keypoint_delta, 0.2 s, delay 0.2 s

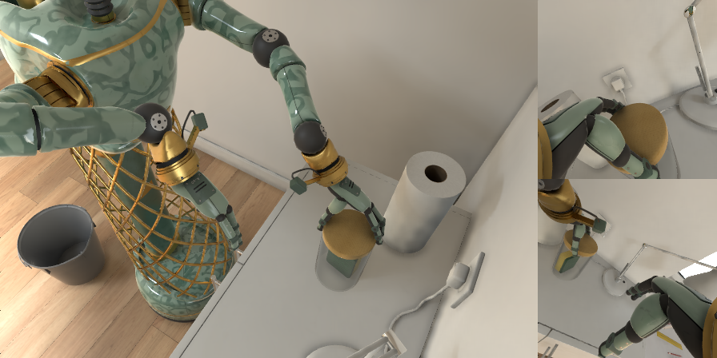R -86 584 333, 0 100 0, 70 0 -71, 80, tips 13 -7 104, 18 86 105, 3 86 105. L 149 680 370, -6 94 -34, -96 4 28, 81, tips 15 12 102, 21 -97 100, 4 -94 104. Camera 848, 0 81 59, 100 0 0

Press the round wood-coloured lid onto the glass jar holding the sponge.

R503501498497500503503501496i500501500m500500500 L502498497502499501494503504t497483503i497520506m499511502
